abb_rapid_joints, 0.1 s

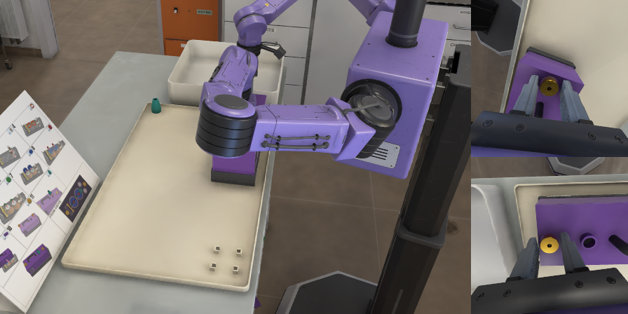R joints 116 35 63 111 82 86 -160, 445 -100 1000, 0 0 -100, -41 91 0, 36. L joints 111 49 70 128 70 94 162, 382 135 1000, 0 0 -100, 91 42 0, 37. Torso joints 786. Base. Camera -8 1078 1742, 30 -73 -62, -92 -40 2
T_ROB_R: MoveAbsJ [116.3,34.9,63.0,111.4,81.7,85.8,-160.0], vmax, fine, tool0;
T_ROB_R: g_MoveTo 35.9;
T_ROB_L: MoveAbsJ [111.3,49.1,70.1,127.8,70.3,94.3,162.2], vmax, fine, tool0;
T_ROB_L: g_MoveTo 36.5;
Set_torso [786.2];
Set_base [0.0,0.0,0.0];

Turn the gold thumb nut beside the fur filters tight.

T_ROB_R: MoveAbsJ [116.3,34.8,63.0,111.3,81.7,85.8,-160.1], vmax, fine, tool0;
T_ROB_R: g_MoveTo 0.0;
T_ROB_L: MoveAbsJ [111.3,49.0,70.0,127.7,70.4,94.2,161.7], vmax, fine, tool0;
T_ROB_L: g_MoveTo 0.0;
